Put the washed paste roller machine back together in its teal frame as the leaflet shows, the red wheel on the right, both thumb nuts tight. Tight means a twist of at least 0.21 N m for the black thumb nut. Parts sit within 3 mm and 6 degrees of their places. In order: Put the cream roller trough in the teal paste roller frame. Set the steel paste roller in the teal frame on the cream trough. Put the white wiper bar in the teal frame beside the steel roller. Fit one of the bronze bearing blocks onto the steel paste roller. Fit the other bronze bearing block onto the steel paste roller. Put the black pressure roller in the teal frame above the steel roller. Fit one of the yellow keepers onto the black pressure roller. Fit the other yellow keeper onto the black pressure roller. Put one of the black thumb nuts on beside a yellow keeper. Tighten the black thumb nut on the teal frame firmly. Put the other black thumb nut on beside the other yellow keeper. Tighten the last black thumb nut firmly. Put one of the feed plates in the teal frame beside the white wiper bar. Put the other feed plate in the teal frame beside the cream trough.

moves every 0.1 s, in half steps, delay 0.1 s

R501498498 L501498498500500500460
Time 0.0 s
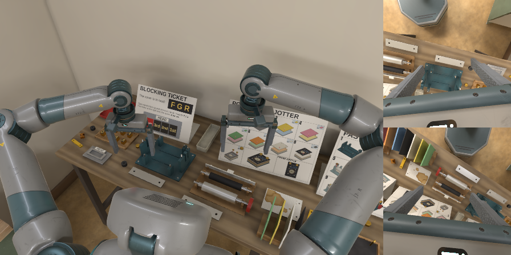C544 R537664392500600500401500511128e611611352 L441684412500600500401500511128e361628385

L511506510500500500460
L528518530500500500463
L550536558
R501500498 L571550586
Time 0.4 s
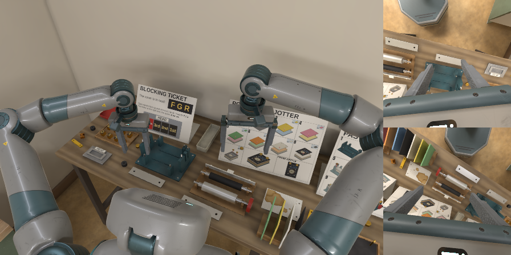C544 R537663392500600500401500511128e611611352 L443686415500600500401500511076e362629387

L586560604e600530562
L592566610e612532562
L594568613
L594568613
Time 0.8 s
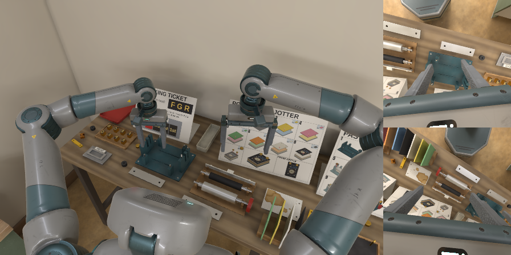C544 R537664393500600500401500511128e611611352 L458696432500600499401500511076e378633397

L594568613
L592566610
L580556596
L564544575
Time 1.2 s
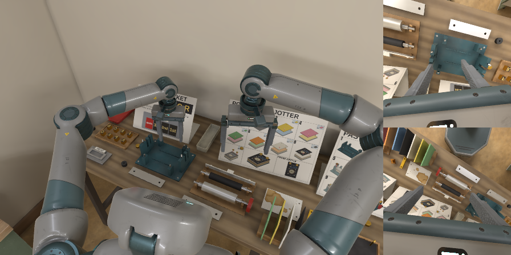C544 R537664392500600500401500511128e611611352 L474708451500600498401500511076e399641405

L539526548
L517512525
L504502508
hold
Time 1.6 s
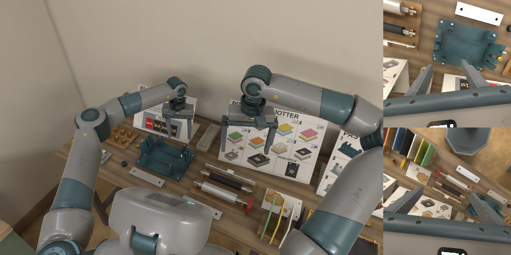C544 R538664392500600500401500511128e611611352 L480713459500600499401500511076e413645407

hold
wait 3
L497496497
hold
hold
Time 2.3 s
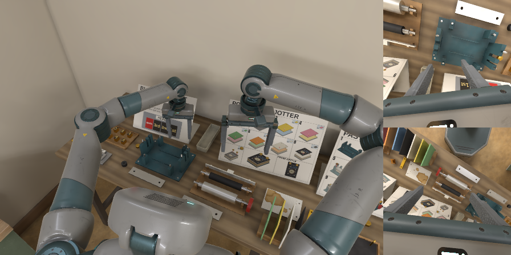C544 R538664392500600500401500511128e611611352 L481713459500600500401500511076e413645407

hold
B501501499
B504508491
B510519476
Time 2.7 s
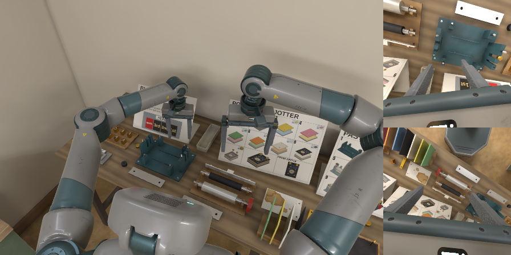C544 R538664392500600500401500512128e611611352 L481712460500600500401500511076e413645407

B518531460
L493500502 B525541449
B529549440
B531552435
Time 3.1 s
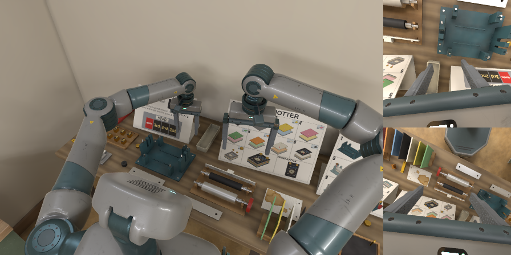C544 R539664394500600500403500524128e607611347 L490712468500600500403500524076e416645421

B531552434
B529548438
B525541447
B519532459
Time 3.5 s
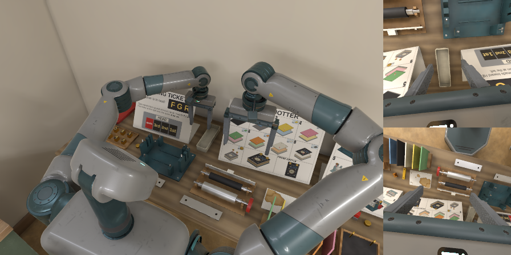C544 R540664397500600500409500542128e598611336 L507712478500600500409500542076e425645446

B512521474
B505509489
hold
hold
